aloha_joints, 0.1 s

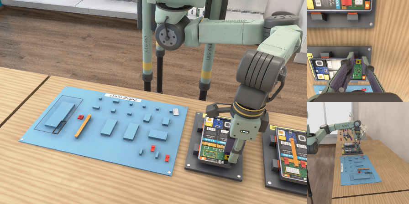R joints -80 102 78 98 76 100 70, 666 249 914, 0 0 -100, 100 0 0, 20. Torso joints 586. Camera 1108 159 1433, -73 -20 -66, -26 97 0
[-1.391, 1.782, 1.357, 1.703, 1.334, 1.749, 1.217, 0.16, 0.586]

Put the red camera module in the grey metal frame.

[-1.388, 1.790, 1.350, 1.701, 1.326, 1.755, 1.213, 0.25, 0.586]
